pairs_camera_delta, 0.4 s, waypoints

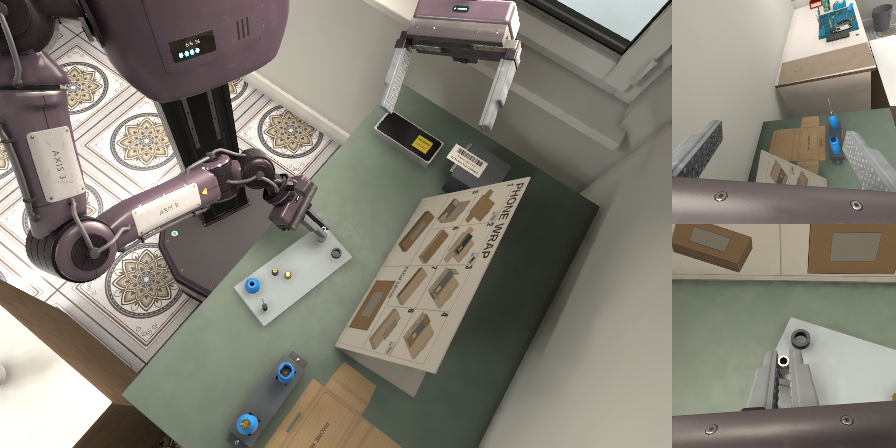R -30 11 995, 61 57 55, -40 82 -41, 9. L 114 -131 519, -32 95 1, -83 -28 48, 110. Base. Camera 974, 10 -40 -91

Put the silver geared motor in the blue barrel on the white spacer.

R: position x=-2 y=+10 z=-43 rotation rx=-0.1 ry=+0.4 rz=+0.3 grip=-2 | L: position x=+0 y=+1 z=+0 rotation rx=+0.0 ry=+0.1 rz=+0.0 | base forward=+0 left=+0 turn_left=+0.0
